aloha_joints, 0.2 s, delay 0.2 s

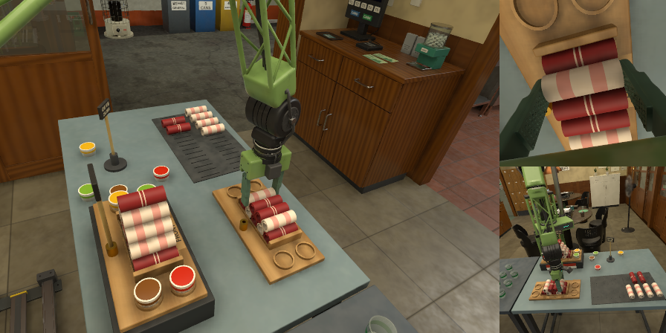R joints 11 51 111 0 19 -72, 799 -148 55, 0 0 -100, 87 -49 0, 77. Torso joints 736. Base. Camera 255 -402 595, 70 38 -60, 53 -84 9
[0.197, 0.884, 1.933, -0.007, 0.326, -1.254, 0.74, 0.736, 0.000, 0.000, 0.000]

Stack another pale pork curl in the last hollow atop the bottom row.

[0.197, 0.883, 1.933, -0.007, 0.327, -1.254, 0.89, 0.736, 0.000, 0.000, 0.000]
